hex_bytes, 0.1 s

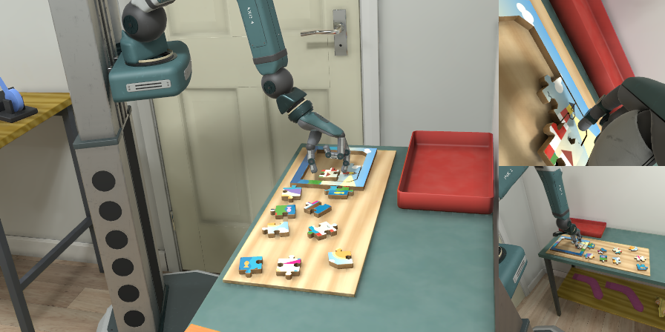R 124 655 1373, -4 95 -30, 98 -1 -19, 37, tips 15 11 124, 15 82 126, 7 43 71. Camera 699, -4 42 91, 99 10 0

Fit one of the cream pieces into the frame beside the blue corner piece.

7FB78B7EA85C8117E39AF800800800800800800800800800
